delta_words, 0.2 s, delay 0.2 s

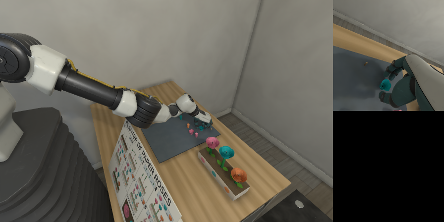R 174 662 654, 0 100 0, 100 0 9, 33, tips 15 23 125, 24 70 126, 6 71 125, -10 41 66, -22 39 59. Base. Camera 697, -3 63 77, 100 5 0

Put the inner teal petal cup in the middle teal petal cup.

R down 1 tipaway 0 close 11t500506500i500494500m500495500r500500500l500500500 B500500500
